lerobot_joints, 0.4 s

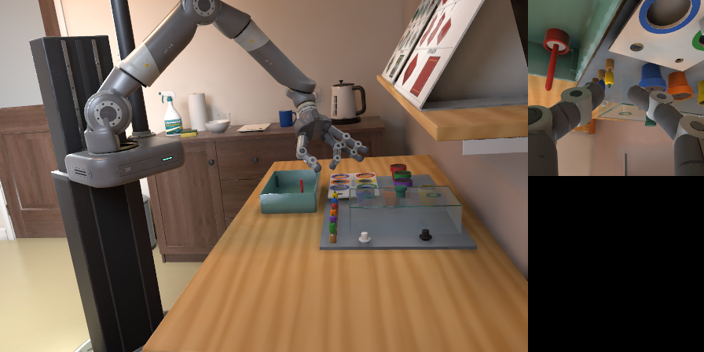R joints -60 42 5 95 -70 72 22, 467 429 116, 53 -35 -77, 58 81 3, 23, tips 0 -24 176, 30 125 157, 0 22 179, -30 122 159. Torso joints 702. Base. Camera 1184 -564 422, -67 69 -26, 73 68 -9
{"j1.pos": -60.3, "j2.pos": 42.3, "j3.pos": 4.7, "j4.pos": 94.5, "j5.pos": -70.1, "j6.pos": 72.2, "j7.pos": 22.2, "grip.pos": 15, "thumb_x.pos": 0.0, "thumb_y.pos": -24.0, "thumb_z.pos": 176.2, "index_x.pos": 30.3, "index_y.pos": 124.6, "index_z.pos": 156.6, "middle_x.pos": 0.0, "middle_y.pos": 22.0, "middle_z.pos": 178.5, "ring_x.pos": -30.3, "ring_y.pos": 122.4, "ring_z.pos": 159.1, "t1.pos": 702.4, "forward.pos": 0.0, "left.pos": 0.0, "turn_left.pos": 0.0}

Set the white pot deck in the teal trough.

{"j1.pos": -57.5, "j2.pos": 53.3, "j3.pos": 6.5, "j4.pos": 71.0, "j5.pos": -60.4, "j6.pos": 84.9, "j7.pos": 13.2, "grip.pos": 15, "thumb_x.pos": 0.0, "thumb_y.pos": -24.2, "thumb_z.pos": 176.1, "index_x.pos": 30.3, "index_y.pos": 124.3, "index_z.pos": 156.8, "middle_x.pos": 0.0, "middle_y.pos": 22.1, "middle_z.pos": 178.5, "ring_x.pos": -30.3, "ring_y.pos": 125.0, "ring_z.pos": 156.7, "t1.pos": 702.4, "forward.pos": 0.0, "left.pos": 0.0, "turn_left.pos": 0.0}
